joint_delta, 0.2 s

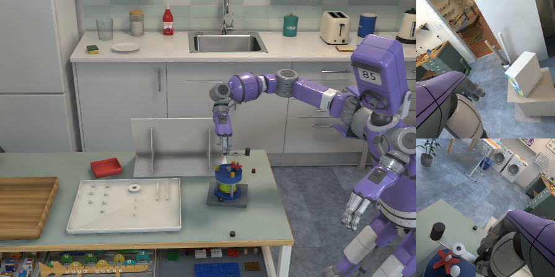R joints 127 61 -103 73 132 -77 -75, 527 -318 231, 0 0 -100, 14 99 0, 10, tips 16 34 124, 23 58 125, 6 60 125, -10 43 56. L joints 50 86 22 127 83 -108 49, 362 385 396, 0 0 -100, -94 -34 0, 96, tips 15 12 123, 21 -106 124, 4 -106 125, -13 -107 122. Torso joints 436. Base. Camera 1018 1305 1169, -22 -86 -47, -97 24 2

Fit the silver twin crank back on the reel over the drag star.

R484488502472516486489490t502524491i498489496m499488494r500500500 L500503499499501503500500 B500500500
